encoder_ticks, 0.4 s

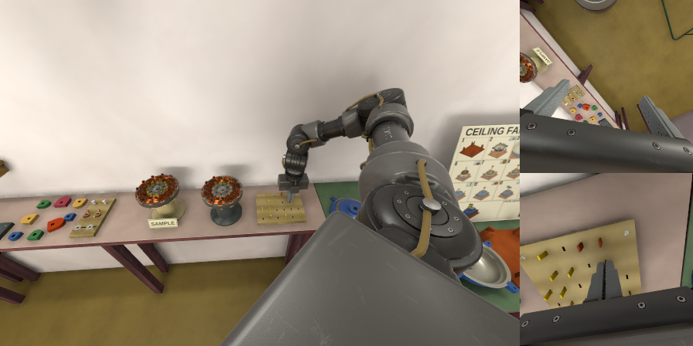R joints 89 73 -122 100 -58 -6 -22, 390 -538 44, -1 1 -100, -67 -74 0, 2. L joints 139 11 -138 67 -81 56 130, 586 242 498, 0 0 -100, 0 100 0, 110. Torso joints 792. Base. Head -46 43. Camera 111 -64 692, 51 -52 -69, -72 -69 0
3060,2874,665,3188,1387,1984,1801,2,3624,2168,482,2816,1123,2689,3529,110,792,0,0,2048,1524,2538

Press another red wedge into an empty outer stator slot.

3080,2884,672,3206,1363,1981,1810,0,3627,2181,492,2831,1125,2678,3537,110,793,0,0,2048,1524,2538
